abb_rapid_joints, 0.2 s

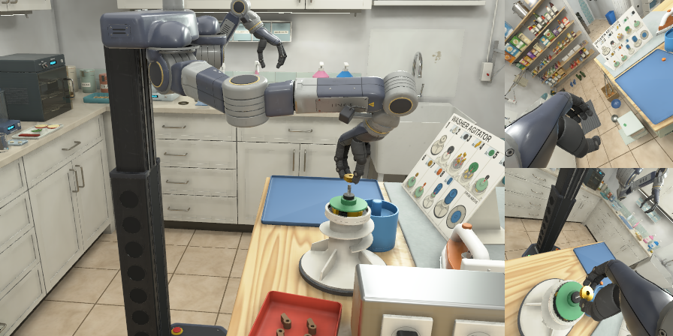R joints 43 86 -81 40 113 -112 -116, 518 -337 255, 0 0 -100, -50 86 0, 23, tips 15 29 124, 23 67 125, 6 68 125, -10 43 56, -22 42 51. L joints 104 73 -34 116 94 -110 5, 281 421 406, 0 0 -100, -100 0 0, 40, tips 15 -19 124, 21 -74 125, 4 -75 125, -12 -75 122, -27 -77 109. Torso joints 746. Base. Camera 399 -1359 635, -10 94 -34, 99 10 0
T_ROB_R: MoveAbsJ [42.9,86.3,-80.7,39.9,113.0,-112.2,-116.3], vmax, fine, tool0;
T_ROB_R: g_MoveTo 22.9;
T_ROB_R: Set_thumb [14.6,29.2,124.0];
T_ROB_R: Set_index [23.3,66.8,125.0];
T_ROB_R: Set_middle [5.6,67.5,125.0];
T_ROB_R: Set_ring [-9.9,42.8,55.8];
T_ROB_R: Set_little [-21.7,41.6,50.8];
T_ROB_L: MoveAbsJ [103.8,73.3,-34.5,116.5,94.0,-109.6,5.3], vmax, fine, tool0;
T_ROB_L: g_MoveTo 39.9;
T_ROB_L: Set_thumb [15.2,-19.5,123.9];
T_ROB_L: Set_index [21.0,-74.2,125.1];
T_ROB_L: Set_middle [4.1,-74.6,125.2];
T_ROB_L: Set_ring [-12.4,-74.9,121.7];
T_ROB_L: Set_little [-27.4,-77.3,109.5];
Set_torso [746.2];
Set_base [0.0,0.0,0.0];

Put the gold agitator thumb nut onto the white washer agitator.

T_ROB_R: MoveAbsJ [43.0,86.3,-80.6,40.3,113.0,-112.2,-116.0], vmax, fine, tool0;
T_ROB_R: g_MoveTo 8.1;
T_ROB_R: Set_thumb [16.2,41.1,120.6];
T_ROB_R: Set_index [22.4,60.4,123.4];
T_ROB_R: Set_middle [5.6,61.1,123.0];
T_ROB_R: Set_ring [-10.0,43.1,55.6];
T_ROB_R: Set_little [-21.4,41.6,50.8];
T_ROB_L: g_MoveTo 40.2;
T_ROB_L: Set_thumb [15.3,-19.2,124.0];
T_ROB_L: Set_index [21.0,-73.4,125.4];
T_ROB_L: Set_middle [4.1,-75.2,124.9];
T_ROB_L: Set_ring [-12.4,-74.7,121.7];
T_ROB_L: Set_little [-27.2,-77.7,109.4];
Set_base [-0.1,-0.1,0.0];
